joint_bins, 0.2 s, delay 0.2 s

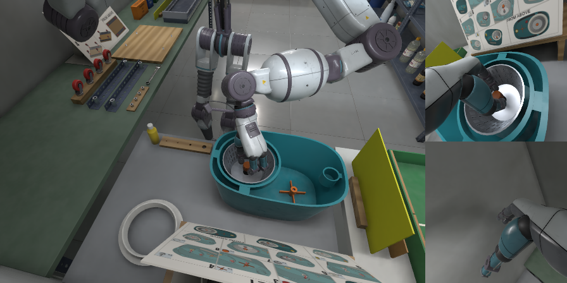R joints 74 14 -27 119 10 -102 99, 726 -32 779, 68 60 -43, 70 -71 11, 119, tips 21 -14 152, 30 130 154, 6 130 155. L joints 39 54 -52 118 17 -98 99, 568 326 139, 0 1 -100, -65 -76 -1, 20, tips 31 -37 153, 26 -83 154, 1 -73 154. Torso joints 552. Camera 973 385 749, -57 -26 -78, -38 92 -2

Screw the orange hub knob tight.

128 128 128 128 128 128 128 255 128 128 128 128 128 128 128 128 128 128 128 128 128 128 128 128 3 126 128 128 129 129 128 130 126 128 128
